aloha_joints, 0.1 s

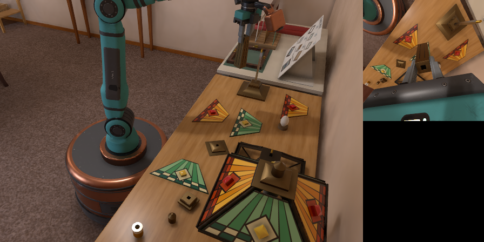R joints -43 0 86 -1 95 54, 492 395 359, 0 -1 -100, 20 98 -1, 31. Base. Camera 1061 -620 809, -53 58 -62, 74 68 1
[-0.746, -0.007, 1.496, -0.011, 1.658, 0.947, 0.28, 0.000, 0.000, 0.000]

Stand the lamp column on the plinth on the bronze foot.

[-0.822, 0.080, 1.350, -0.003, 1.709, 0.849, 0.00, 0.000, 0.000, 0.000]
